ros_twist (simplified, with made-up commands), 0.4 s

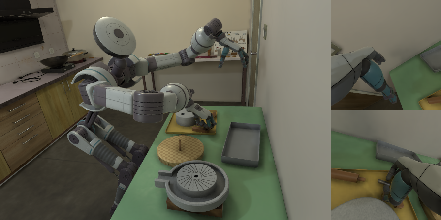R 664 -23 7, 10 13 -99, 90 -44 3, 9, tips 24 37 132, 26 78 134, 8 55 92. L 798 230 307, 0 0 -100, -100 0 0, 119, tips 22 14 152, 30 -130 154, 6 -130 154. Camera 841 -1159 678, -31 85 -42, 95 29 -10

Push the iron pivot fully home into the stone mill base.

right_twist: {linear: {x: -0.001, y: 0.000, z: -0.005}, angular: {x: 0.00, y: 0.00, z: 0.00}}
right_gripper: {position: 0.010}
right_thumb: {thumb_x: 0.000, thumb_y: 0.000, thumb_z: 0.000}
right_index: {index_x: 0.000, index_y: 0.000, index_z: 0.000}
right_middle: {middle_x: 0.000, middle_y: 0.000, middle_z: 0.000}
left_twist: {linear: {x: 0.000, y: 0.000, z: 0.000}, angular: {x: 0.00, y: 0.00, z: 0.00}}
left_gripper: {position: 0.119}
left_thumb: {thumb_x: 0.000, thumb_y: 0.000, thumb_z: 0.000}
left_index: {index_x: 0.000, index_y: 0.000, index_z: 0.000}
left_middle: {middle_x: 0.000, middle_y: 0.000, middle_z: 0.000}
